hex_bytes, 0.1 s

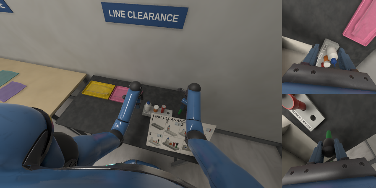R 347 728 447, 1 100 1, 70 -1 72, 33. L -25 700 457, 4 99 10, -2 -10 100, 56. Base. Camera 1750, 0 78 62, 100 0 0

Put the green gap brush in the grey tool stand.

8D37687B780780580EB0C800800800800800800663800800800
